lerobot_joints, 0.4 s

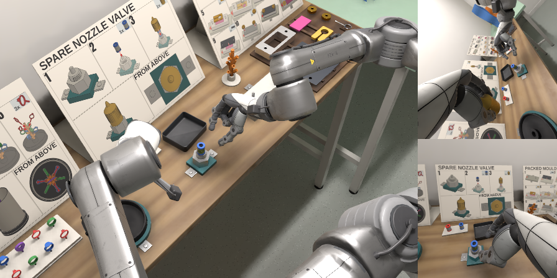R joints 80 13 -61 97 -143 82 -68, 550 245 961, 7 54 -84, 99 -13 0, 19, tips 15 26 134, 17 76 135, 7 47 81, -10 44 71. L joints 116 121 -118 112 -65 39 127, 503 474 1067, 37 21 -91, -67 74 -10, 28, tips 15 -28 134, 26 -72 135, 7 -73 135, -11 -47 60. Torso joints 657. Camera -91 665 1887, 53 -33 -78, -53 -85 0
{"right_j1.pos": 80.3, "right_j2.pos": 13.3, "right_j3.pos": -61.1, "right_j4.pos": 96.6, "right_j5.pos": -142.9, "right_j6.pos": 82.2, "right_j7.pos": -68.2, "right_grip.pos": 18, "right_thumb_x.pos": 14.6, "right_thumb_y.pos": 26.0, "right_thumb_z.pos": 133.8, "right_index_x.pos": 16.7, "right_index_y.pos": 75.8, "right_index_z.pos": 135.0, "right_middle_x.pos": 7.1, "right_middle_y.pos": 46.6, "right_middle_z.pos": 80.5, "right_ring_x.pos": -10.4, "right_ring_y.pos": 43.7, "right_ring_z.pos": 71.4, "left_j1.pos": 115.7, "left_j2.pos": 120.6, "left_j3.pos": -118.2, "left_j4.pos": 111.9, "left_j5.pos": -65.0, "left_j6.pos": 39.2, "left_j7.pos": 127.0, "left_grip.pos": 27, "left_thumb_x.pos": 14.8, "left_thumb_y.pos": -27.6, "left_thumb_z.pos": 133.8, "left_index_x.pos": 25.8, "left_index_y.pos": -71.7, "left_index_z.pos": 135.0, "left_middle_x.pos": 6.7, "left_middle_y.pos": -72.7, "left_middle_z.pos": 135.5, "left_ring_x.pos": -11.1, "left_ring_y.pos": -47.1, "left_ring_z.pos": 60.0, "t1.pos": 657.3}

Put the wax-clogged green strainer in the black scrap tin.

{"right_j1.pos": 80.3, "right_j2.pos": 11.8, "right_j3.pos": -62.7, "right_j4.pos": 93.9, "right_j5.pos": -143.8, "right_j6.pos": 80.3, "right_j7.pos": -67.8, "right_grip.pos": 18, "right_thumb_x.pos": 14.4, "right_thumb_y.pos": 25.9, "right_thumb_z.pos": 133.8, "right_index_x.pos": 16.6, "right_index_y.pos": 75.9, "right_index_z.pos": 135.0, "right_middle_x.pos": 7.2, "right_middle_y.pos": 46.7, "right_middle_z.pos": 80.4, "right_ring_x.pos": -10.4, "right_ring_y.pos": 43.9, "right_ring_z.pos": 71.5, "left_j1.pos": 115.7, "left_j2.pos": 120.6, "left_j3.pos": -118.1, "left_j4.pos": 111.9, "left_j5.pos": -65.0, "left_j6.pos": 39.3, "left_j7.pos": 127.1, "left_grip.pos": 13, "left_thumb_x.pos": 16.8, "left_thumb_y.pos": -69.7, "left_thumb_z.pos": 115.8, "left_index_x.pos": 22.6, "left_index_y.pos": -51.5, "left_index_z.pos": 127.9, "left_middle_x.pos": 5.8, "left_middle_y.pos": -50.6, "left_middle_z.pos": 125.3, "left_ring_x.pos": -11.1, "left_ring_y.pos": -47.2, "left_ring_z.pos": 60.0, "t1.pos": 657.5}
